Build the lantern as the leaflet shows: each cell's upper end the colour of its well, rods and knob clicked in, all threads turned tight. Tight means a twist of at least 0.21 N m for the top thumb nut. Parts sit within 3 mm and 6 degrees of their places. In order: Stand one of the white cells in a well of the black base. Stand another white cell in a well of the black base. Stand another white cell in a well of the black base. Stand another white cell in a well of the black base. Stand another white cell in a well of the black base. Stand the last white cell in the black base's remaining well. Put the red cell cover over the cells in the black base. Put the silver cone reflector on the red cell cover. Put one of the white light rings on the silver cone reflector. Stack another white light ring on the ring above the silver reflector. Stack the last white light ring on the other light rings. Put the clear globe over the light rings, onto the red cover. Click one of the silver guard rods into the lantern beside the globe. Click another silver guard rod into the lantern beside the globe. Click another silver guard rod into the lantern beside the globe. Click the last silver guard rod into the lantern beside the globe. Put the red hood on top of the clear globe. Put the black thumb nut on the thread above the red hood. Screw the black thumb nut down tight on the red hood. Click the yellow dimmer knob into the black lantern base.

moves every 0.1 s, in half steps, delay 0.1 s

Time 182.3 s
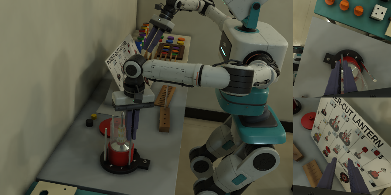C528 R511644646457585468441500581030e590601722 L502665488500600501406500467006e574593468

L500500500500500500506
hold
hold
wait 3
L500484500
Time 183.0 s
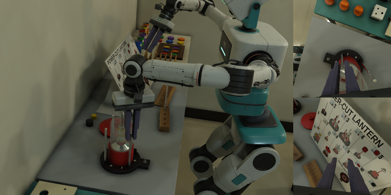C528 R511644646457585468441500581030e590601722 L502665488500600501406500467012e574593468

L502458501500500500509
L502444505
L501444510
L509460525500506500500
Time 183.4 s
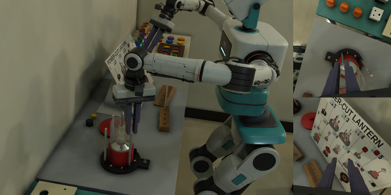C528 R511644646457585468441500581030e590601722 L502657489499600501406500467012e575591468

L517480548500510500500
L525494574498516499500
L531500593500520500500
L535502602500522500500e490482515
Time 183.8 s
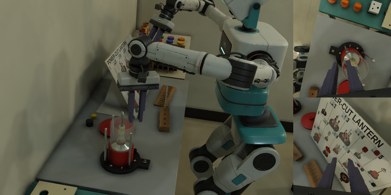C528 R511644646457585468441500581030e590601722 L505652499499600500403499474021e575588469

L536502604501522498500e484478521
L538500605501522498500
L535502606501522498500
L536502604500522500500
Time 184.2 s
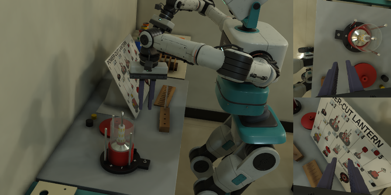C528 R511644646457585468441500581030e590601722 L513652522500600500400500491021e571584474

L536502604502522501500
L536502604503522499500e467478548
L536502604501522498500e466474557
L534500604501522498500
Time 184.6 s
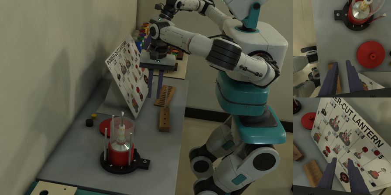C528 R511644646457585469441500581030e590601722 L522652545499600500400500508021e564580483

L536500604503522499500
L536502604502520501500
L536502604502520501500
L533500601501522498500
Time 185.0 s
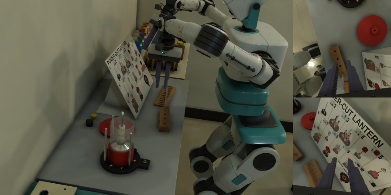C528 R511644646457585469441500581030e590601722 L530653568499600500403500524021e556575499

L531502593501520498500
L524514573502516501500
L515528547502510501500
L506528522
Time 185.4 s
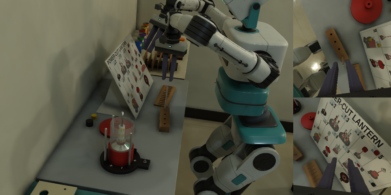C528 R511644646457585468441500581030e590601722 L537654588500600499408500538021e551574516

L501516507
L500508500
hold
hold
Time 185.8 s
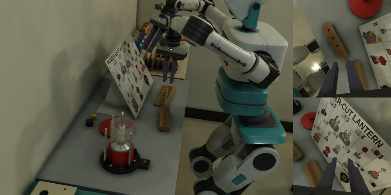C528 R511644646457585468441500581030e590601722 L538658591500600500408500540021e549576518

L500504500
L502520501500502500500
L503538499501502498500
L501540498
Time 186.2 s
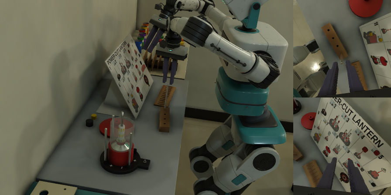C528 R511644646457585468441500581030e590601722 L538660591500600500408500540021e549577518

L499532497
L500518500
hold
hold
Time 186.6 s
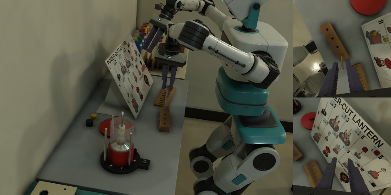C528 R511644646457585468441500581030e590601722 L538667591500600500408500540021e547580519

L500500500500500500478
hold
hold
hold
hold
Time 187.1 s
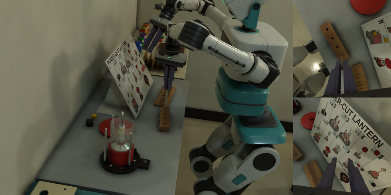C528 R511644646457585468441500581030e590601722 L538667591500600500409500540007e547580519

hold
L500496500
L500474500
L498452499
L497446494
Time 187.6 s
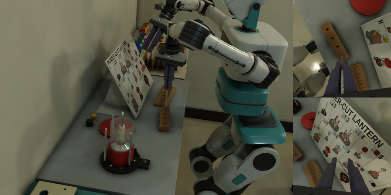C528 R511644646457585468441500581030e590601722 L538665591501600500408500540006e548579518

L495452484500496500500
L485470462500486500500
L477490439500480500500
L471502424500476500500
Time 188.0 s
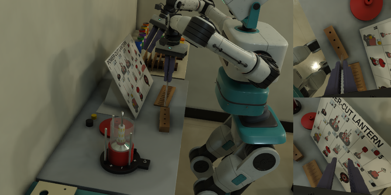C528 R511644646457585468441500581030e590601722 L536655587500600501407500536006e551575513

L468504418500474500500e523502437
L468504418498472499500
L468504418497472501500
L467504415499472502500
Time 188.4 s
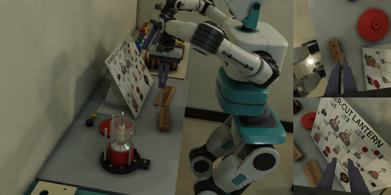C528 R511644646457585468441500581030e590601722 L529656569500600501401500517006e555576499

L467504415500472500500
L467504415498472499500
L468504418498472499500
L468502418499472502500
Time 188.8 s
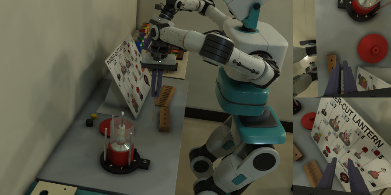C528 R511644646457585468441500581030e590601722 L522657551500600501400500495006e561580487

L467502415499474502500
L467504415500474500500
L467506415498472499500e521510475
L468504418497472501500e522506478
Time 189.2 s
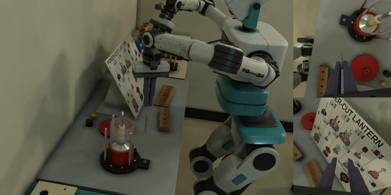C528 R511644646457585468441500581030e590601722 L514657532500600501403500475006e567584478

L468502421499474502500
L474504428500476500500
L477504442498480499500
L487500470497490501500
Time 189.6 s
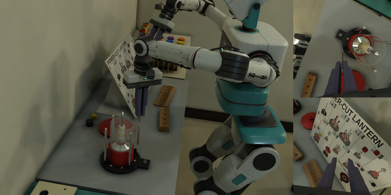C528 R511644646457585468441500581030e590601722 L508658515500600501410501456006e571586473

L496500491
hold
hold
L501496494503500502500
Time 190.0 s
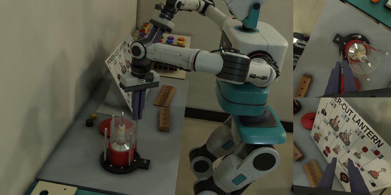C528 R511644646457585468441500581030e590601722 L506658510500600500413500452006e571587473

L501492489507502504500
L501486498510500506500
L498484508510498506500
L498488508
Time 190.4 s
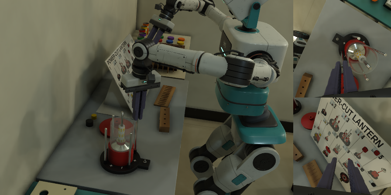C528 R511644646457585468441500581030e590601722 L506657509497600505412500452006e574588470

L500496504503500499500
hold
hold
L501506498497500501500
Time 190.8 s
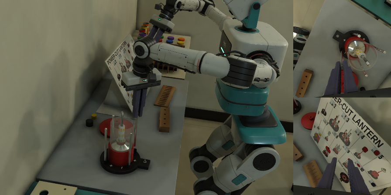C528 R511644646457585468441500581030e590601722 L506655511496600508413500451006e575588470

L502514497496500500500
L502518497
L501518498498500499500
L500520500
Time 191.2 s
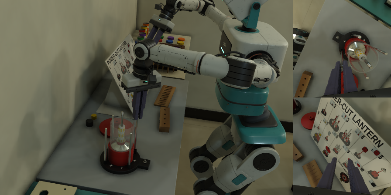C528 R511644646457585468441500581030e590601722 L506658510496600506413500451006e574588470

L500520500
L500520500
L498518499
L498514499
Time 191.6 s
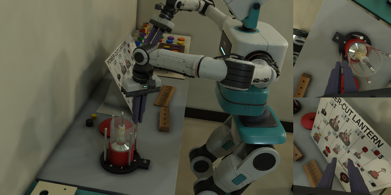C528 R511644646457585468441500581030e590601722 L506662510496600506413500451006e574590469

L500516500
hold
L502514497
L502508497
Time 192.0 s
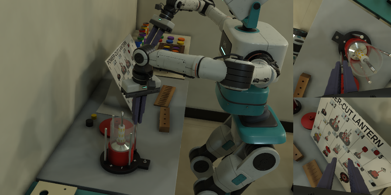C528 R512644646457585468441500581030e590601722 L506662510496600506413499451006e574590469

L502502497
L502498497
L502494497
hold
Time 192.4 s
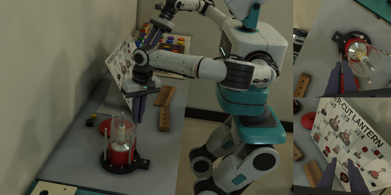C528 R511644646457585468441500581030e590601722 L506662510496600506413500451006e574590469

hold
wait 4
L500500500500500500500
hold
hold
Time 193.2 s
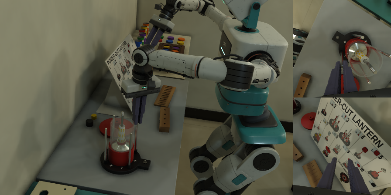C528 R511644646457585468441500581030e590601722 L506662510497600506413500451006e574590469

L500498500
L500500500
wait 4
L500500500500500500510
L500500500500500500506
hold
hold
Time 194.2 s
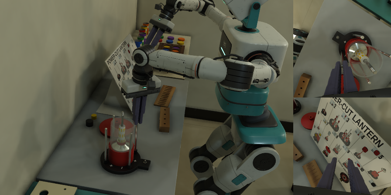C528 R511644646457585468441500581030e590601722 L506662510497600506413500451015e574590469

hold
hold
L500486500
L501462498
L500448500499500502533
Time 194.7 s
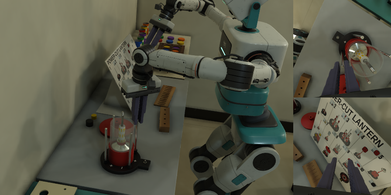C528 R511644646457585468441500581030e590601722 L506661510497600506413500451012e574590469

L498450503499502502500
L492470514497508498500
L484500528493518496500
L476528548490530494500
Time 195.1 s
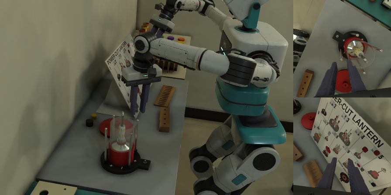C528 R511644646457585468441500581030e590601722 L505651511497600505411499454038e573586471

L467548564487540495500
L458558575484546496500
L456560579481548497500
L457562581482550499500
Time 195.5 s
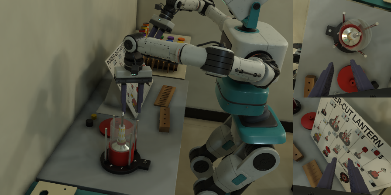C528 R511644646457585469441500581030e590601722 L498661524501600495402500481045e559586485

L455562580483552502500e441520593
L456560579482550504500e452520595
L457560577483548506500
L465560563485540506500
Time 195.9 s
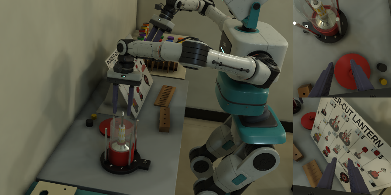C528 R511644646457585469441500581030e590601722 L489674542497598481402500519045e546591506

L476556539491526504500
L487542520497514505500
L494524506
L499510502
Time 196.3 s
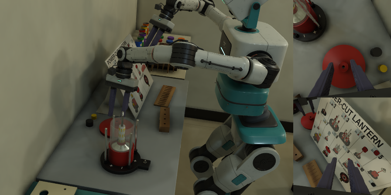C528 R511644646457585468441500581030e590601722 L484686552489596475408500540045e541598518

hold
hold
hold
L498516499499500497500
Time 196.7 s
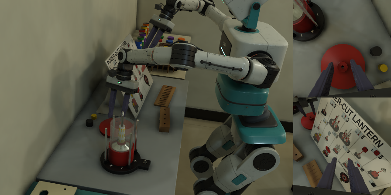C528 R511644646457585468441500581030e590601722 L484687553488596475409499540045e541598518

L499530497
L501534498
L500526500
L502516501
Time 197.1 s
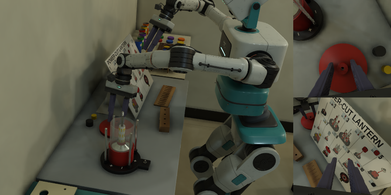C528 R511644646457585468441500581030e590601722 L483693552489596475409500540045e540601519

hold
hold
L500498500500498500460
L500498500500498500460
